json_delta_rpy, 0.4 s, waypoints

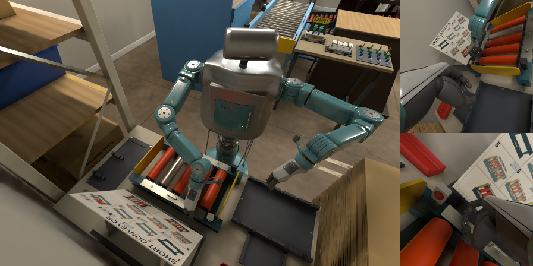R 623 -56 72, 2 0 -100, 99 -17 2, 0, tips 11 36 106, 24 56 108, 7 45 71. L 479 241 247, 0 -1 -100, -71 70 -1, 20, tips 15 -29 125, 21 -64 125, 4 -64 125. Base. Camera 897 58 941, -62 -20 -76, -31 95 1

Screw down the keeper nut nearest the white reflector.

{"right": {"position": {"x": -0.4, "y": 0.4, "z": 0.3}, "rotation": {"roll": 0.2, "pitch": 0.5, "yaw": -0.5}, "thumb": {"thumb_x": 7.2, "thumb_y": 3.4, "thumb_z": -2.1}, "index": {"index_x": -4.0, "index_y": -3.0, "index_z": -2.0}, "middle": {"middle_x": 0.0, "middle_y": 0.0, "middle_z": -0.3}}, "left": {"position": {"x": 0.0, "y": 0.1, "z": 0.0}, "thumb": {"thumb_x": -0.1, "thumb_y": 0.4, "thumb_z": -0.4}, "index": {"index_x": 0.0, "index_y": 0.1, "index_z": 0.0}, "middle": {"middle_x": 0.0, "middle_y": 0.1, "middle_z": 0.0}}, "base": {"forward": 0.0, "left": 0.7, "turn_left": 0.0}}
